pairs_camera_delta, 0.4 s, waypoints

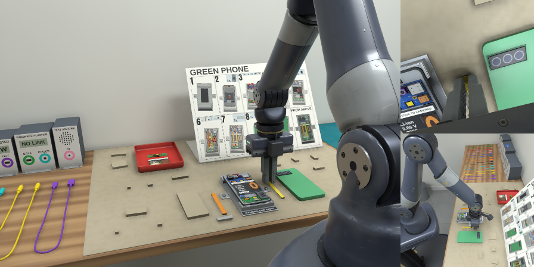R 180 118 874, 4 96 29, 97 -11 23, 7. Base. Camera 427, -3 -94 -34

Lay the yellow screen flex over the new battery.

position x=-10 y=-19 z=-10 grip=-2
